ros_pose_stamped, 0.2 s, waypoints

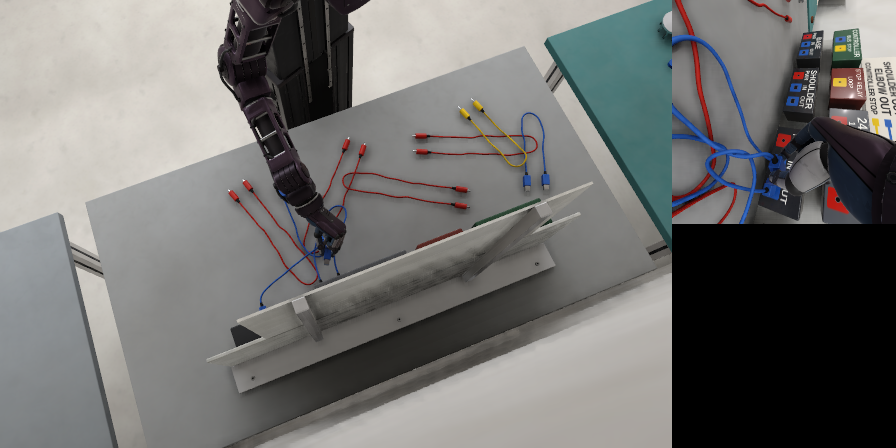R 357 -323 922, 44 -55 -71, 79 62 1, 4, tips 11 26 104, 14 48 105, 6 38 53, -8 35 47, -18 35 43. Base. Camera 599 -489 2058, -24 19 -95, 66 75 -2
pose: {position: {x: 0.3570, y: -0.3233, z: 0.9223}, orientation: {x: 0.404, y: 0.830, z: -0.164, w: 0.347}}
gripper: {position: 0.0045}
thumb: {thumb_x: 0.0114, thumb_y: 0.0257, thumb_z: 0.1041}
index: {index_x: 0.0137, index_y: 0.0479, index_z: 0.1055}
middle: {middle_x: 0.0058, middle_y: 0.0377, middle_z: 0.0526}
ring: {ring_x: -0.0081, ring_y: 0.0353, ring_z: 0.0470}
little: {little_x: -0.0184, little_y: 0.0349, little_z: 0.0427}
base: {forward: 0.0000, left: 0.0000, turn_left: 0.000}

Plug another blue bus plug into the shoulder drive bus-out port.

pose: {position: {x: 0.3847, y: -0.2643, z: 0.9201}, orientation: {x: 0.313, y: 0.871, z: -0.122, w: 0.360}}
gripper: {position: 0.0000}
thumb: {thumb_x: 0.0165, thumb_y: 0.0518, thumb_z: 0.0931}
index: {index_x: 0.0182, index_y: 0.0225, index_z: 0.0926}
middle: {middle_x: 0.0058, middle_y: 0.0377, middle_z: 0.0525}
ring: {ring_x: -0.0082, ring_y: 0.0351, ring_z: 0.0472}
little: {little_x: -0.0181, little_y: 0.0350, little_z: 0.0426}
base: {forward: 0.0000, left: -0.0001, turn_left: 0.000}
